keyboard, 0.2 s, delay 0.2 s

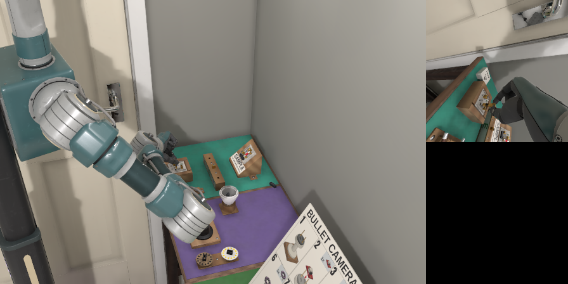R -126 1034 1277, 59 78 22, -28 -6 96, 0, tips 15 36 124, 16 57 125, 6 45 62, -10 43 55, -22 42 51. Base. Camera 1115, 0 60 80, 100 0 0

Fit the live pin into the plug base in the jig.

> f1 i1
